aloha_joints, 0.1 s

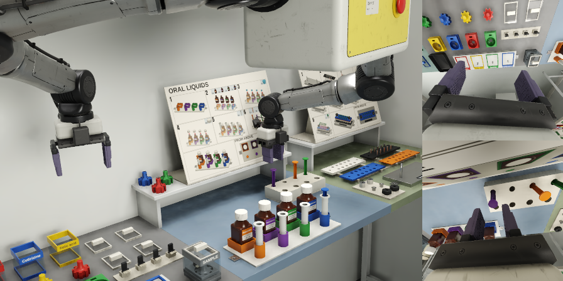R joints 8 44 -23 83 45 -76 24, 415 -443 992, 0 0 -100, -21 -98 0, 35. L joints 80 46 -110 105 74 -66 36, 472 231 1159, 1 0 -100, -47 -88 0, 94. Torso joints 676. Base. Camera -389 795 1486, 63 -73 -28, -77 -64 -5
[1.393, 0.796, -1.925, 1.836, 1.298, -1.146, 0.632, 1.00, 0.135, 0.770, -0.407, 1.452, 0.789, -1.333, 0.421, 0.38, 0.676, 0.000, 0.000, 0.000]

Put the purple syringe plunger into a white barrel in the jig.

[1.393, 0.796, -1.925, 1.836, 1.300, -1.145, 0.631, 1.00, 0.138, 0.768, -0.408, 1.443, 0.787, -1.330, 0.418, 0.38, 0.676, 0.000, 0.000, 0.000]
